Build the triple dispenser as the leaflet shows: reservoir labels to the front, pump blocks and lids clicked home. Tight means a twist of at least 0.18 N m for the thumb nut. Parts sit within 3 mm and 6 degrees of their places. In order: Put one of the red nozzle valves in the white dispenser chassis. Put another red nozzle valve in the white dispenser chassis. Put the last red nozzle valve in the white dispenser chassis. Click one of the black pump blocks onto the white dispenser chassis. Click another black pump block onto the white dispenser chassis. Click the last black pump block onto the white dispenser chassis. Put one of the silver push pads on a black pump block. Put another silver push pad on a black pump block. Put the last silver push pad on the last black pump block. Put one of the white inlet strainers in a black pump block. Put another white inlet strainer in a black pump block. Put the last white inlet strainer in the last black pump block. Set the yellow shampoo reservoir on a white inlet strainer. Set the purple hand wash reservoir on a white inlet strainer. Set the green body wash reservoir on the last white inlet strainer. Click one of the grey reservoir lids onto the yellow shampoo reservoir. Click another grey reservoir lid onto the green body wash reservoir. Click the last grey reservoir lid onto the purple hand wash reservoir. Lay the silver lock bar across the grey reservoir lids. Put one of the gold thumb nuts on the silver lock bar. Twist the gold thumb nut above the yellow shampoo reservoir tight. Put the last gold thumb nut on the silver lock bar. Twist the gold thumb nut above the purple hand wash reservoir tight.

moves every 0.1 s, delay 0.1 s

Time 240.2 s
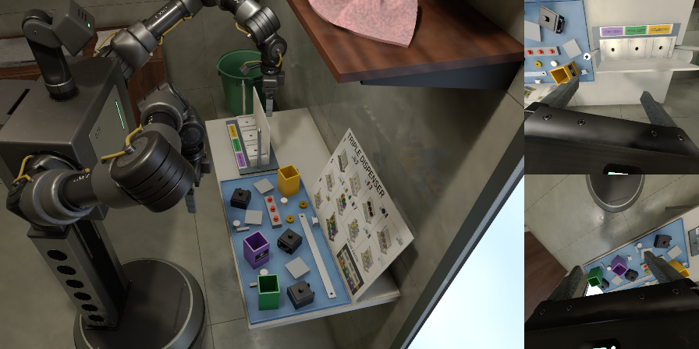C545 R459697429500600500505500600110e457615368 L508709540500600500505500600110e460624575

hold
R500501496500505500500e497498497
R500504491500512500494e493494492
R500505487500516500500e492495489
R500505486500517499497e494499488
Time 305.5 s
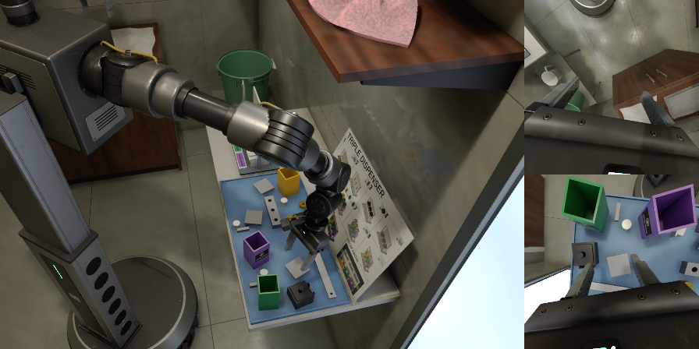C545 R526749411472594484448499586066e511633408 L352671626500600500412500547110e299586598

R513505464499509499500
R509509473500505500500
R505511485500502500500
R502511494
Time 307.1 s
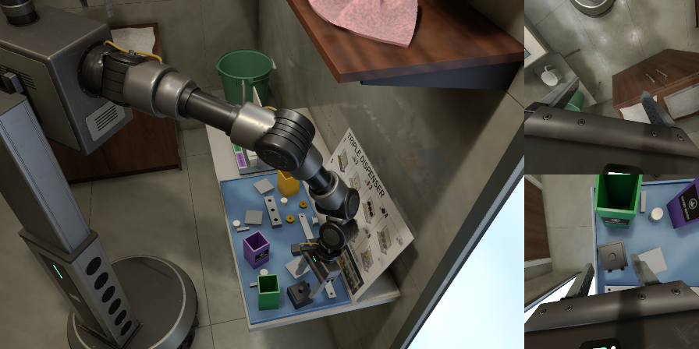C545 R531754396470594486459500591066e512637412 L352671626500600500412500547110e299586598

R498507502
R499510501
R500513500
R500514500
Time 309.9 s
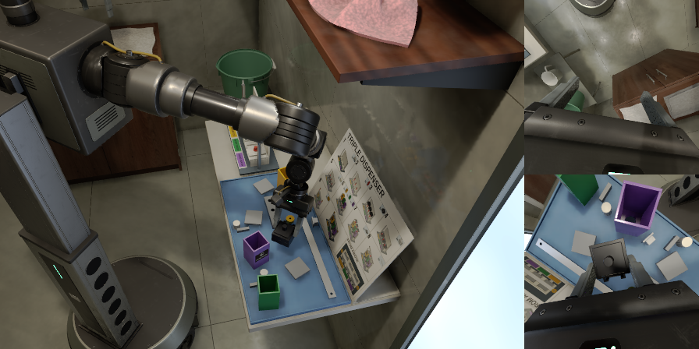C545 R518748441487595470410500543055e516637421 L352671625500600500412500547110e299586598

R474488548500468500500
R473488548500468500500
R472488548500469500500e507504553
R471488548500468501500e505496566
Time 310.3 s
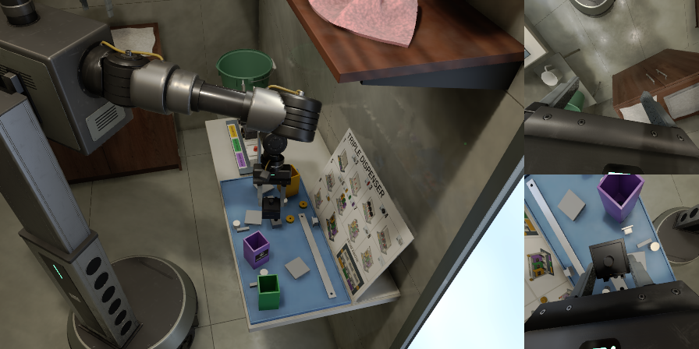C545 R507743461501595468400500497055e519641435 L353671626500600500412500547110e299586598

R471488548499468500500e502493572
R472488548499468500500e496490575
R471489549500468500500e489487578
R472489549500467500500e482487577
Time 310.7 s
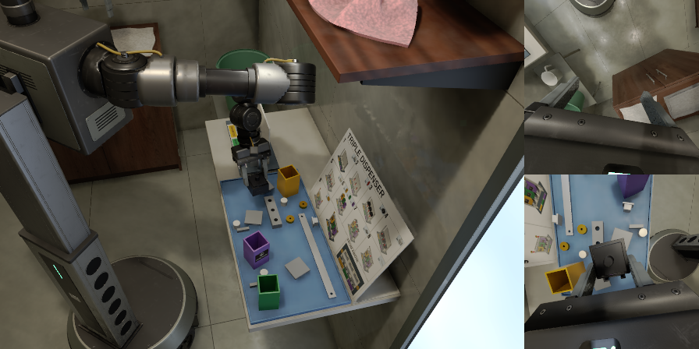C545 R496738481516594471412500452055e520638464 L353671626500600500412500547110e299586598

R471489549500467500500e476488573
R472489550500467501500e471486567
R474491550500468501500e469488557
R477493551500468500500
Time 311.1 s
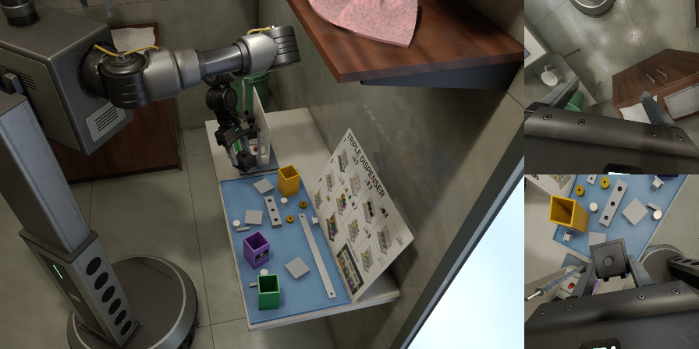C545 R484734502527595482444500417055e511633495 L352671626500600500412500547110e299586598

R480495554500467500500
R488501553500468500500
R497505554501468500500
R513514546501472500500
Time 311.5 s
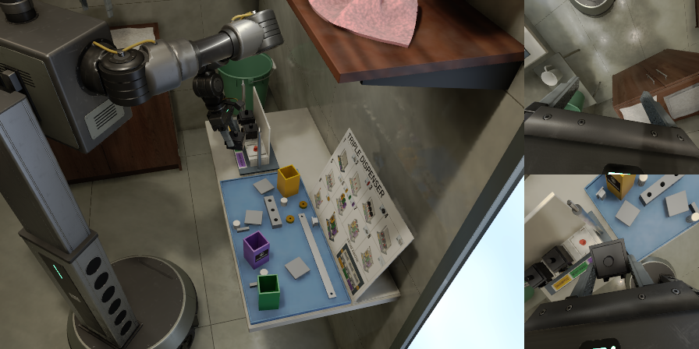C545 R478733525532594495487499401055e500630512 L352671626500600500412500547110e299585598

R527522536501477500500
R537527522501484500500e518519476
R537527510501490500500e519525471
R529527502499494498500e510527481
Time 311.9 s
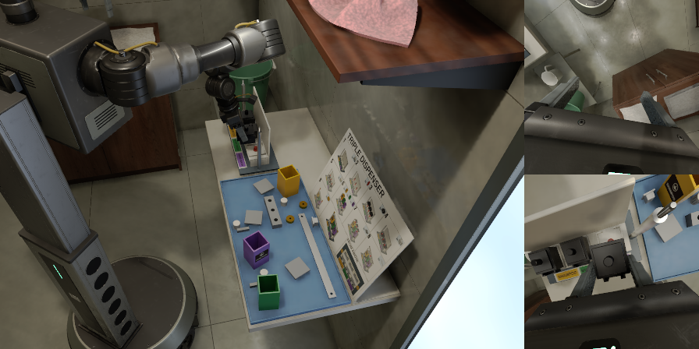C545 R486741538532594505516499401055e502635509 L352671626500600500412500547110e299585598

R517523499498497496500e498521497
R507519498497499494500
R502514499497500494500
R500507500498500496500
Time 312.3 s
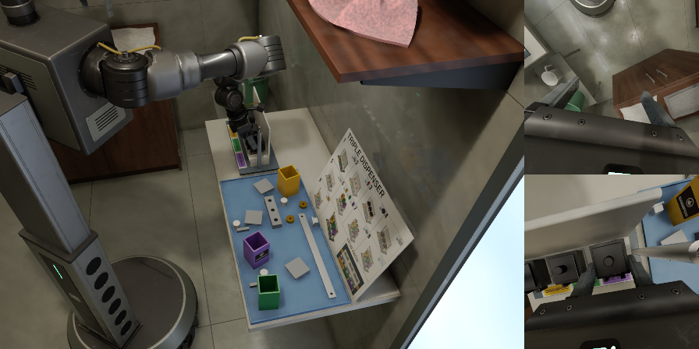C545 R495751538537593503522495403055e503644506 L353671625500600500412500547110e299586598

hold
hold
hold
hold
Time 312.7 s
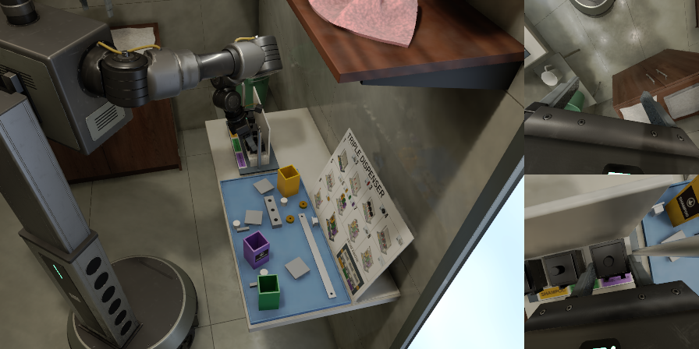C545 R495753538540592502522493403055e501646508 L353671626500600500412500547110e299586598

hold
hold
hold
hold
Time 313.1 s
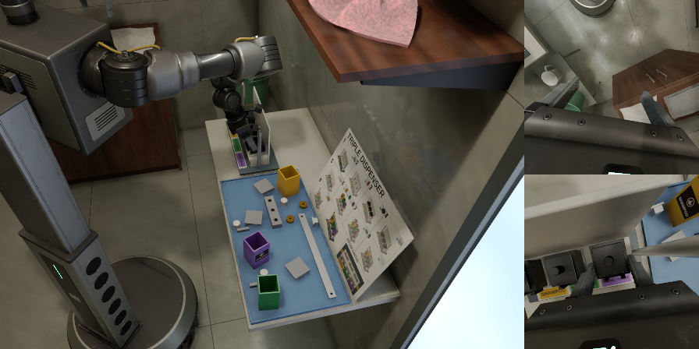C545 R495753538540592502522493403055e501646508 L352671626500600500412500547110e299586598

R500499499
hold
hold
R498502501
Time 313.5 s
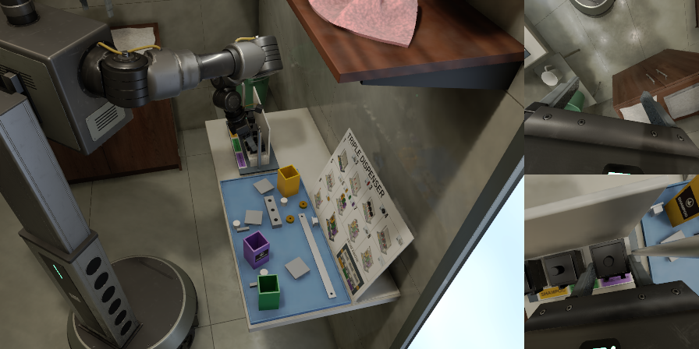C545 R495752538539592502522493403055e501646508 L353671625500600500412500547110e299586598

R496505502500501501500
R498506501503501504500
R500505500505500508500
R501508499505500507500
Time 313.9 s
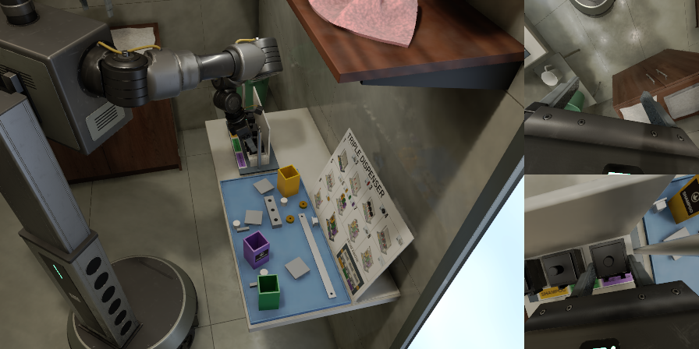C545 R494754538537593504521496402055e501647507 L352671626500600500412500547110e299586598

R500510499
R500510499
R500510500500500501500
R499507500
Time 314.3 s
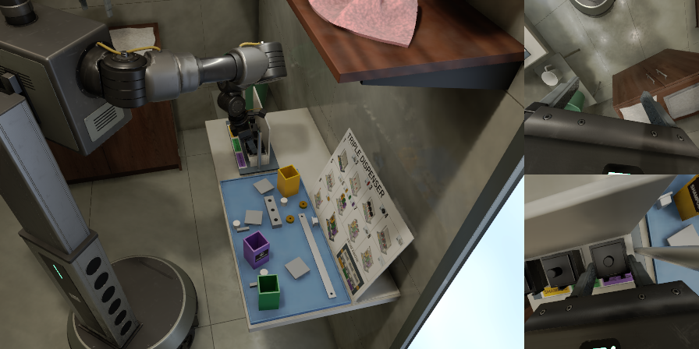C545 R495755538533594507521500402055e504647503 L352670625500600500412500547110e299586598

R499503500
R499502500
hold
hold
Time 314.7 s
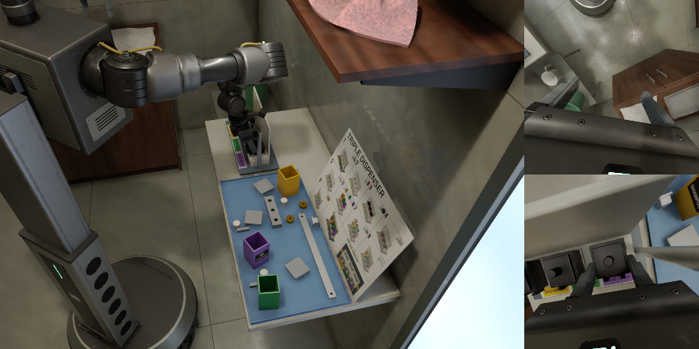C545 R495755538533594507521500402055e505647502 L353671625500600500412500547110e299586598

hold
R500500500500500500500
hold
hold
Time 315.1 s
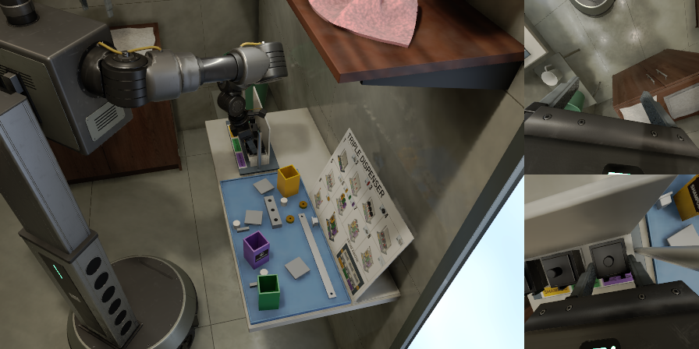C545 R495755538533594507521500402055e505647502 L352671626500600500412500547110e299586598

hold
hold
hold
hold
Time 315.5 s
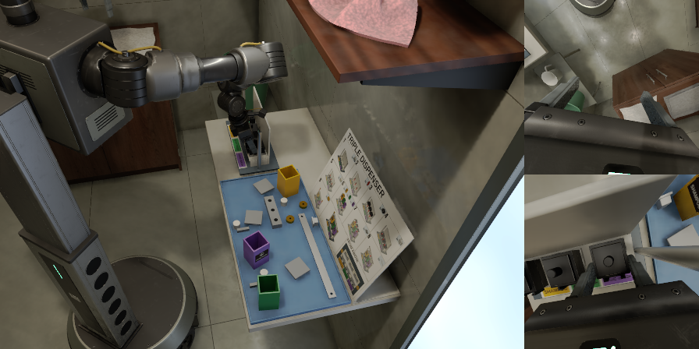C545 R495755538533594507521500402055e505647502 L352671625500600500412500547110e299586598

hold
R500499500500500500510
R500500500500500500507
R500501500
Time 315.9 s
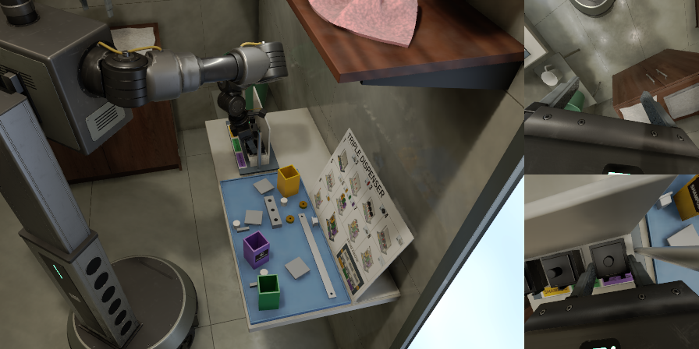C545 R495755538533594507521500402062e505647502 L352671626500600500412500547110e299586598

R499502499500500501500
hold
R499496499
R497490499
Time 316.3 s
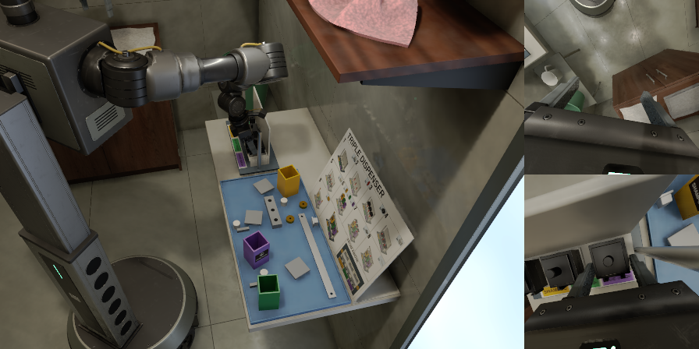C545 R494756538532595507521500402062e505648502 L352671626500600500412500547110e299586598

R494483498
R491479495500501500500
R488482485500505500500
R485490470500510501492
